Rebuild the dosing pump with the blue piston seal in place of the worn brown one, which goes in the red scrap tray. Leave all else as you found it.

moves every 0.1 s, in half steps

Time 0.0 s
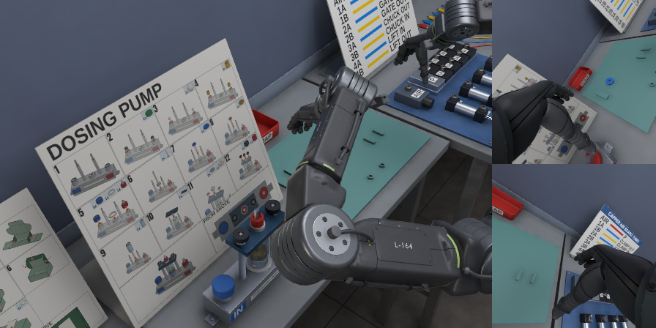C541 R594679542500600500454500589081t513490603i518589604m503590605r489590602l476588586e681633509 L530672468500600500546500411081t513510603i518411604m503410605r489410602l476412586e519643375

R502498500 L502498500
R502494500 L504494499
R504480499e498484500 L504480499e500480502
R503462497e498466500 L503462497e500464502
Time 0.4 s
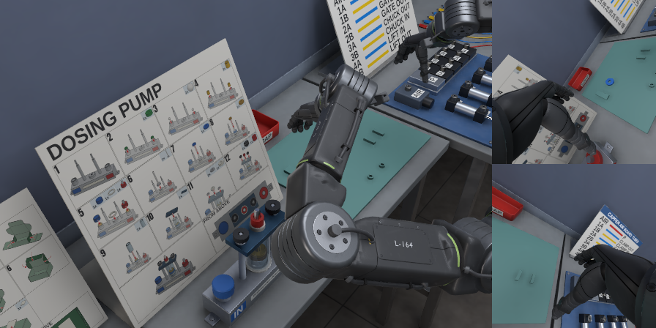C541 R594677543500600500454500589081t513490603i518589604m503590605r489590602l476588586e681632509 L530670468500600500546500411081t513510603i518411604m503410605r489410602l476412586e519642375

R503444497e498450500 L502444498e500448502
R503438497e498446500 L502436498e500442502
R502438500e498446500 L502438500e501442504
R502444500e498448500 L502444500e500444502
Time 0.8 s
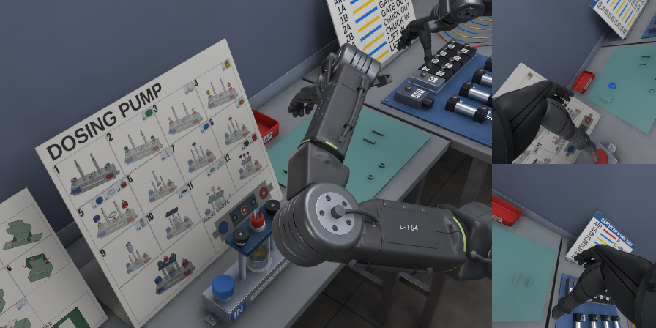C541 R594667542500600500454500589081t513490603i518589604m503590605r489590602l476588586e681623509 L530660468500600500546500411081t513510603i518411604m503410605r489410602l476412586e519633375

R502458500e498452502 L502456500e498450500
Re498466502 Le498466500
R504490499
hold
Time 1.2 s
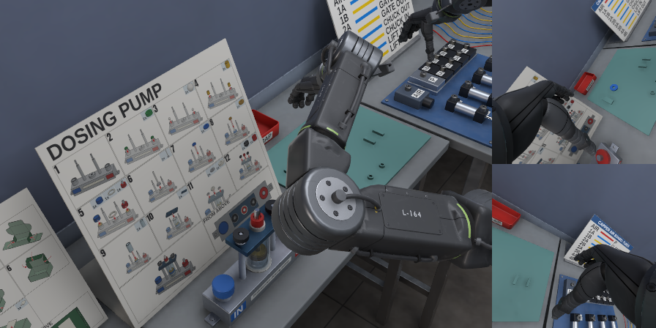C541 R594663542500600500454500589081t513490603i518589604m503590605r489590602l476588586e681617509 L530656468500600500546500411081t513510603i518411604m503410605r489410602l476412586e519627375

L504498499
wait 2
R499498484500498502500
R493498465500494502500
R485502438500490502500
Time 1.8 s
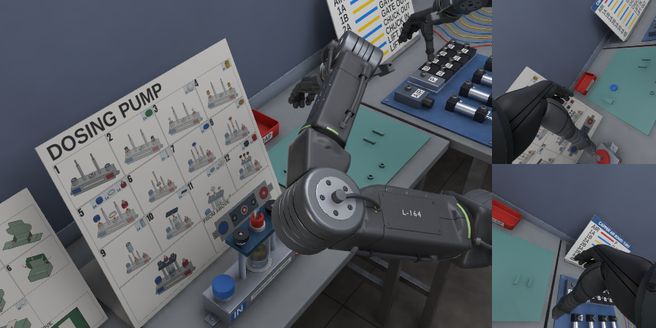C541 R594663540500600500453500588081t513490603i518589604m503590605r489590602l476588586e681616509 L530656468500600500546500411081t513510603i518411604m503410605r489410602l476412586e519627375

R478506415500486500500
R474510397500484500500
R472512387500482500500
R471514383500482500500e470480486
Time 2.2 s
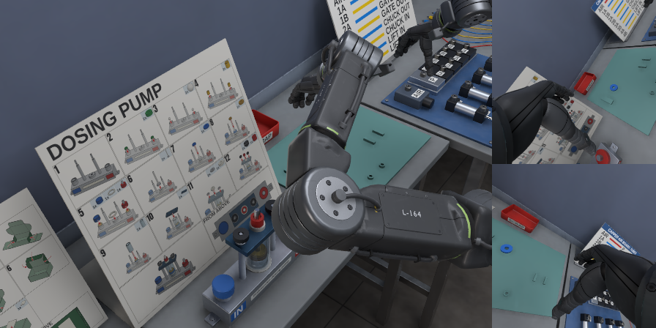C541 R589664525499600501445499584081t513490603i518589604m503590605r489590602l476588586e679614508 L530656468500600500546500411081t513510603i518411604m503410605r489410602l476412586e519627375

R471514383500482500500e466478483
R472512387498482500500e461480482
R476512395498482500500
R480508414498486500500
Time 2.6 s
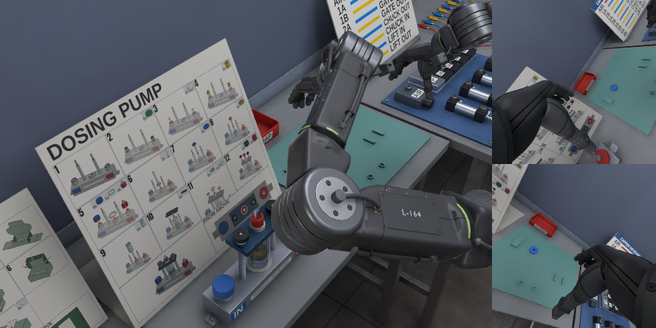C541 R583667506500600501437499577081t513490603i518589604m503590605r489590602l476588586e672611504 L530656468500600500546500411081t513510603i518411604m503410605r489410602l476412586e519627375

R487506437500490500500
R494504464
R499502484
R501500496498498500500
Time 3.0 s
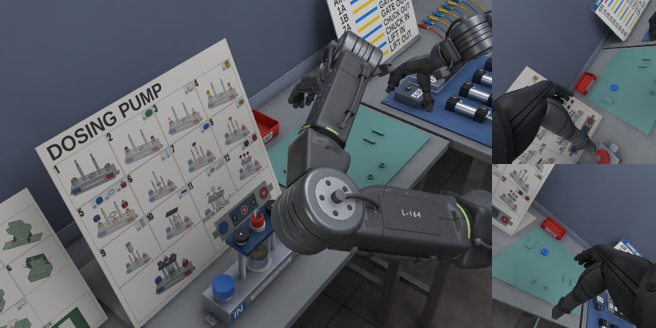C541 R581668498500600501433499575081t513490603i518589604m503590605r489590602l476588586e669610503 L530656468500600500546500411081t513510603i518411604m503410605r489410602l476412586e519627375

hold
hold
hold
R503498497 B500503502
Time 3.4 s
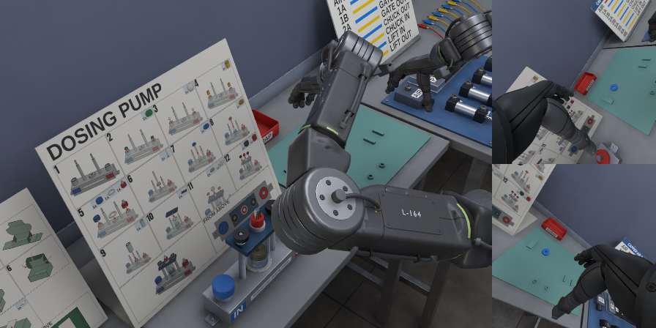C541 R581668498500600500433500574081t513490603i518589604m503590605r489590602l476588586e669610503 L530656468500600500546500411081t513510603i518411604m503410605r489410602l476412586e519627375

B500510509
B501521519
B501533529
B501544538
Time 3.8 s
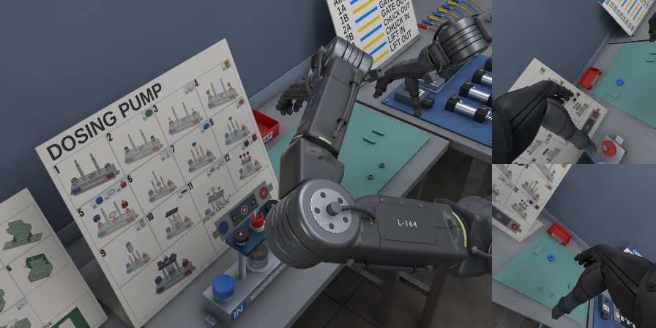C541 R571668492499600500429500571081t513490603i518589604m503590605r489590602l476588586e657610501 L521655459499600500551500414081t513510603i518411604m503410605r489410602l476412586e513627366

B500551545
B500556550
B500559552
B500561553
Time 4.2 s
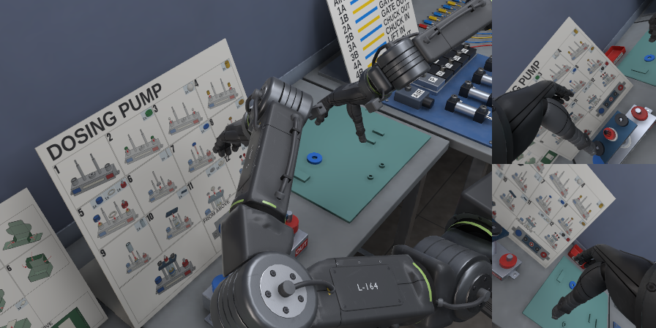C541 R538668469500600500420500560081t513490603i518589604m503590605r489590602l476588586e623610491 L493656430500600500562500422081t513510603i518411604m503410605r489410602l476412586e500627337

B500559552
B500554548
B500548542
B500540535
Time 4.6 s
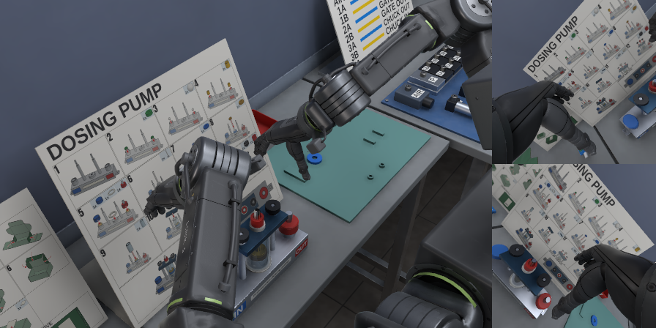C541 R508668441500600500412500548081t513490603i518589604m503590605r489590602l476588586e590610476 L470656396501600500573500431081t513510603i518411604m503410605r489410602l476412586e490626306

B500530527
B500518517
hold
hold
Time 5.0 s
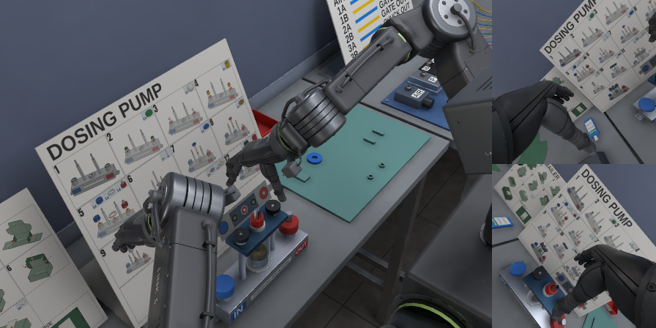C541 R499668430500600500410500543081t513490603i518589604m503590605r489590602l476588586e579610469 L463656383500600500576500436081t513510603i518411604m503410605r489410602l476412586e488626294

B500500500
hold
Ri501500500r500491501l500498501
Rm501500500r500464495l502480506
